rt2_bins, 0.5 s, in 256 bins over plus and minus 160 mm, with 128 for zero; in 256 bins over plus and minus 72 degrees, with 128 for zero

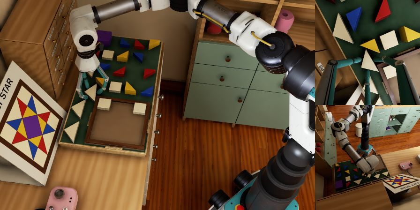R 415 -678 48, 0 0 -100, 15 99 0, 44, tips 0 -29 199, 25 14 200, -25 14 200. Base. Camera 855 156 1165, -43 -44 -79, -77 63 6

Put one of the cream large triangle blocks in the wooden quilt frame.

0 128 128 129 128 128 128 228 128 136 127 116 122 125 138 122 126 128 128 128
